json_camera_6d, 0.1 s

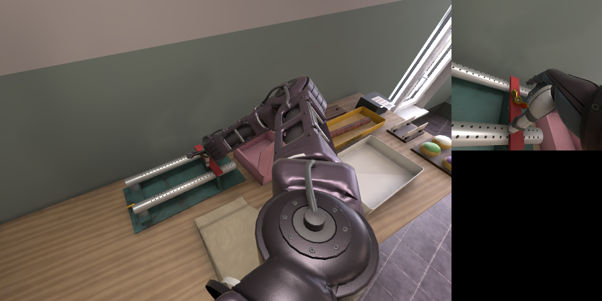R -74 12 800, -13 57 81, -13 -82 55, 64, tips 13 -10 103, 17 85 105, 3 46 105, -12 107 94, -28 97 79. Base. Head -54 48. Camera 774, 0 -67 -74
{"arm": {"position": [-0.074, 0.012, 0.800], "rotation": [-0.983, 0.032, -0.183, -0.130, -0.822, 0.554], "gripper": 0.064, "thumb": [0.013, -0.010, 0.103], "index": [0.017, 0.085, 0.105], "middle": [0.003, 0.046, 0.105], "ring": [-0.012, 0.107, 0.094], "little": [-0.028, 0.097, 0.079]}, "base": [0.000, 0.000, 0.000], "head": [-0.944, 0.830]}

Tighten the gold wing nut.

{"arm": {"position": [-0.070, 0.011, 0.802], "rotation": [-0.950, 0.163, -0.266, -0.286, -0.799, 0.530], "gripper": 0.064, "thumb": [0.013, -0.010, 0.103], "index": [0.017, 0.085, 0.106], "middle": [0.003, 0.046, 0.105], "ring": [-0.012, 0.107, 0.094], "little": [-0.028, 0.097, 0.079]}, "base": [0.000, 0.000, 0.000], "head": [-0.944, 0.830]}
